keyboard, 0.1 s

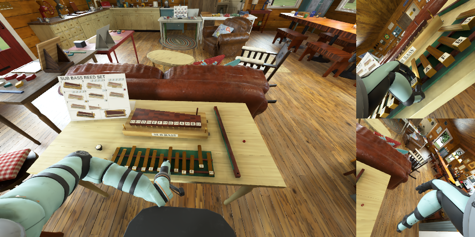R 476 141 322, 0 100 0, 53 0 85, 81, tips 13 -10 103, 18 89 104, 3 90 105. L -55 636 241, -1 98 22, 3 22 -98, 6, tips 15 -25 90, 16 -50 91, 5 -37 57. Base. Camera 1450, 0 73 69, 100 0 0

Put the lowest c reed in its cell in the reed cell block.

L> a1 r11 x6 middle 0 0 -1
